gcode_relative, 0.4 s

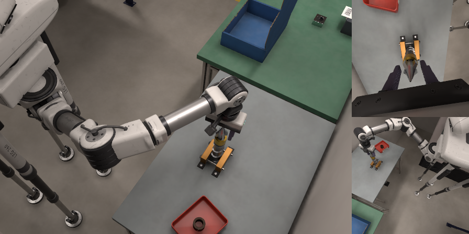R 787 166 1011, 0 0 -100, -100 -1 0, 48. Base. Camera 877 -356 1932, -23 47 -85, 90 43 0

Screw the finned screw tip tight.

G91 G1 X-0.3 Y0.4 Z0.2 A0.3 B0.1 C46.4 S48.2
